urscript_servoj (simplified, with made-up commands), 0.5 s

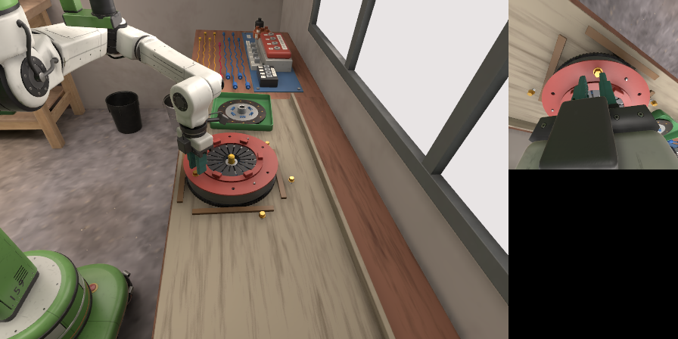R joints -92 84 106 124 -76 -80 99, 605 165 132, 0 0 -100, -73 68 0, 24. Torso joints 544. Base. Camera 734 -451 696, 4 73 -68, 100 0 6
servoj([-1.6030, 1.4729, 1.8488, 2.1637, -1.3305, -1.3988, 1.7221])
rq_move(190)
set_torso([0.544])
set_base([0.000, 0.000, 0.0000])

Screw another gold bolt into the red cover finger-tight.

servoj([-1.3861, 1.3438, 1.7127, 2.0127, -1.3075, -1.5421, 0.6384])
set_base([0.000, 0.000, 0.0003])
